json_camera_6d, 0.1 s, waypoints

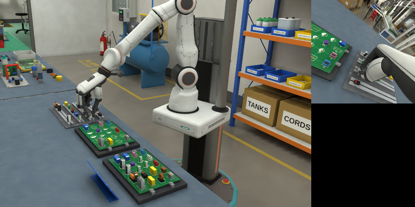R -311 47 1493, -4 94 33, -88 12 -46, 0, tips 21 51 177, 23 81 179, 9 62 104, -14 57 93, -30 55 84. Base. Camera 605, 3 -94 -35
{"arm": {"position": [-0.311, 0.047, 1.493], "rotation": [0.479, 0.307, -0.822, -0.877, 0.122, -0.465], "gripper": 0.000, "thumb": [0.021, 0.051, 0.177], "index": [0.023, 0.081, 0.179], "middle": [0.009, 0.062, 0.104], "ring": [-0.014, 0.057, 0.093], "little": [-0.030, 0.055, 0.084]}, "base": [0.000, 0.000, 0.000]}

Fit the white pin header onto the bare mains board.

{"arm": {"position": [-0.310, 0.047, 1.493], "rotation": [0.479, 0.307, -0.822, -0.877, 0.122, -0.465], "gripper": 0.000, "thumb": [0.023, 0.070, 0.170], "index": [0.026, 0.062, 0.171], "middle": [0.009, 0.062, 0.097], "ring": [-0.014, 0.057, 0.088], "little": [-0.029, 0.057, 0.078]}, "base": [0.000, 0.000, 0.000]}
